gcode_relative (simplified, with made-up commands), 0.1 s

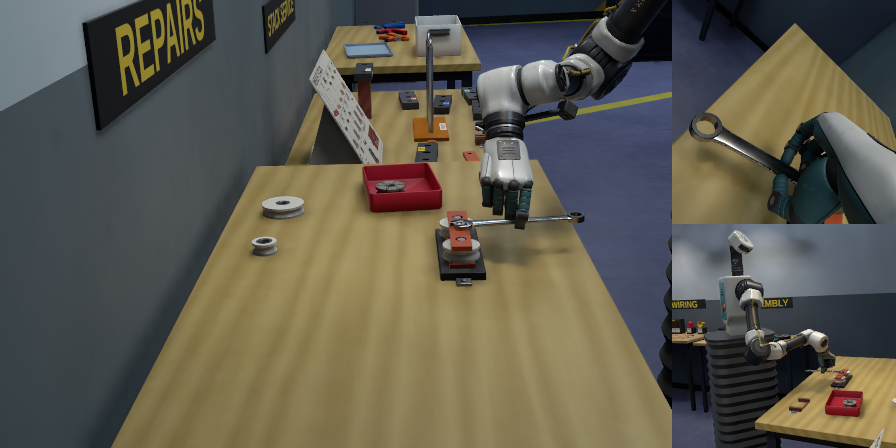R 345 -276 43, 4 0 -100, 70 71 3, 4, tips 18 31 108, 19 57 108, 6 45 62, -10 43 56, -22 42 51. Base. Camera 1422 557 534, -61 -72 -33, -75 66 -4

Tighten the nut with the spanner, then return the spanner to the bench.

G91 G1 X1.9 Y1.5 Z0.2 A0.1 B0.0 C-1.4 S0.0
